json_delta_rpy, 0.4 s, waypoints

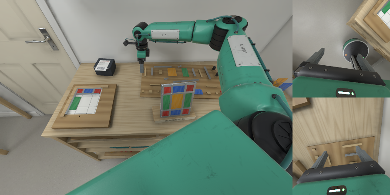R 673 -299 101, 0 0 -100, 88 -48 0, 95. L 384 402 274, 0 0 -100, 0 -100 0, 110. Base. Head -28 52. Camera 121 -35 549, 54 -29 -79, -47 -88 0

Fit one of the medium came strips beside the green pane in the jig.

{"right": {"position": {"x": 6.6, "y": -86.2, "z": -24.8}, "rotation": {"roll": 0.1, "pitch": 0.1, "yaw": -0.9}}, "left": {"position": {"x": 0.0, "y": -0.6, "z": 0.2}, "rotation": {"roll": 0.1, "pitch": 0.0, "yaw": 0.0}}}
